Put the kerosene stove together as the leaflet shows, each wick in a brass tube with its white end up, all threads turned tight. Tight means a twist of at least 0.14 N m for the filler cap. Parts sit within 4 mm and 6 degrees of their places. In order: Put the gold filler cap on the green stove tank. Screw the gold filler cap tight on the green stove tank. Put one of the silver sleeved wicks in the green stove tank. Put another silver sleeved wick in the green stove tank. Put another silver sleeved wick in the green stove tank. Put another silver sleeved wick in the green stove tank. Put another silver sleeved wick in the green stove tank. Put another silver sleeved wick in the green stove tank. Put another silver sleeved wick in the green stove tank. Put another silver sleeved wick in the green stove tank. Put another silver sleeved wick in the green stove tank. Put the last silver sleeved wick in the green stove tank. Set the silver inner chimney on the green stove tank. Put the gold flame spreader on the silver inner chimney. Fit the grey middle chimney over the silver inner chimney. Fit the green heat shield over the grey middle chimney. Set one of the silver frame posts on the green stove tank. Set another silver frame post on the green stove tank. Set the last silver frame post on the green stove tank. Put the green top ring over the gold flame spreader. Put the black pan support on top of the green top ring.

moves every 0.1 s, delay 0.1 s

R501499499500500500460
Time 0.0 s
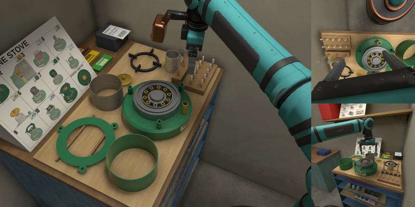C548 R534642425500600500480500402110

R500501508500498500460
R499504524500495499460
R497509544500491498460
R496514561500488497470
R496517571500486496500
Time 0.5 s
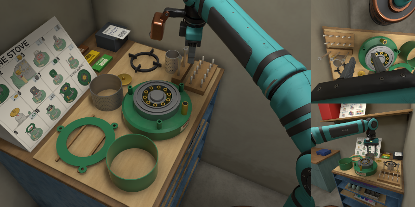C548 R533644434501600500486500401039

R496519576500485496500
R495520577500484496500
R495521578500484496500
R495524577501484496500
R495527576501485496500
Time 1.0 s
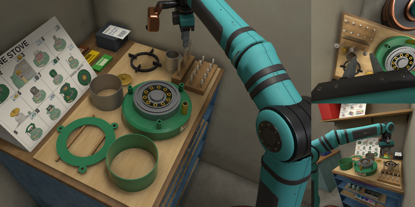C548 R530653466507600500509499400039

R495531571501486497500
R496536564501487497500
R497538548501490498500
R499537529
R500528512
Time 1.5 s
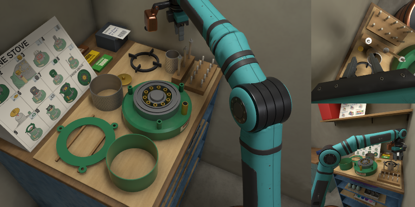C548 R528667493511599502527499404039

R501517503
R501507500
R501502499501500500500
hold
hold
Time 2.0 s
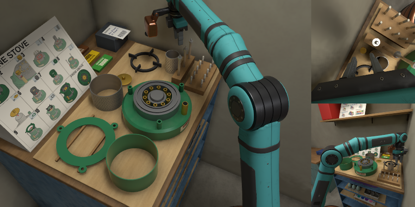C548 R528674495511599503528500404039

hold
R501499499
hold
hold
R501497498
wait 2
R501498498
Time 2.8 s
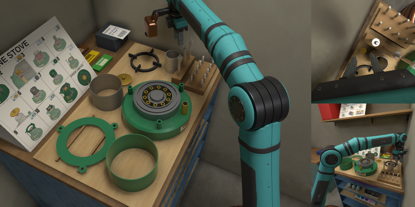C548 R528674495511599503528500404039

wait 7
R501506501
R502513503
R502523503
R502529501
R501534499
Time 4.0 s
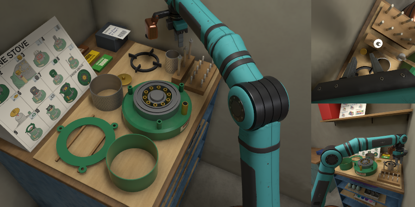C548 R528678496511599503528500404039

R501536499
R500535499
R500533499
R500526499
R501520499
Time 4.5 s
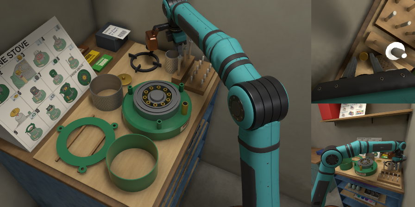C548 R528692496511599503528500404039

R501511499
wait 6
R500498499
hold
hold
R501498499500500500487
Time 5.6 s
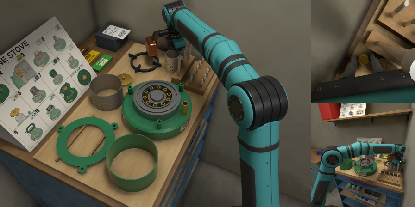C548 R528698496511599503528500404039

hold
hold
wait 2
R500498499501500500495
hold
hold
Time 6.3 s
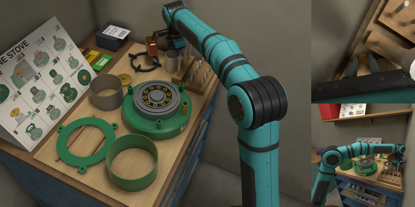C548 R528698496511599503528500404029

hold
R501485499
R501472499
R501459499
R501455498
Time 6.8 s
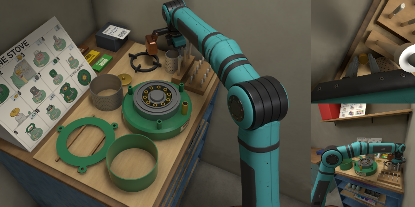C548 R528695496511599504528501404029

R501452499
R501450498
R501445496500498500500
R501441490500496500500
R501443474500487500500
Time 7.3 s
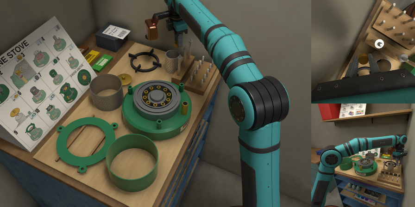C548 R528675496511599504528501404029

R501450455500478499500
R501463437500470499500
R501474427500466500500
R501484422499463500500
R501491420499462500500
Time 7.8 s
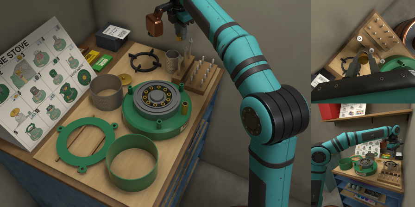C548 R528657478510599508556501417029

R501496419499461500500
R500500419499461501500
R500504419499461501500
R501507419499461500500
R500510419500462500500
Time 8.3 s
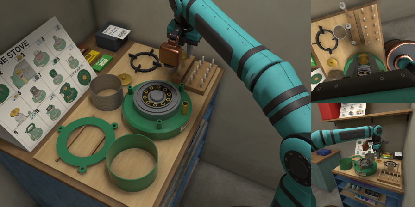C548 R528656445505599511592500461029

R501513420500462500500
R500517425499465500500
R501521434499469500500
R501523452499477500500
R501522470499486500500
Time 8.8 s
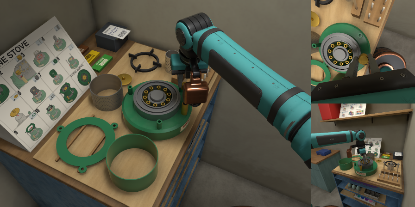C548 R528662413499599512599500513029

R500515486
R500508494
R501502498500499501500
hold
hold
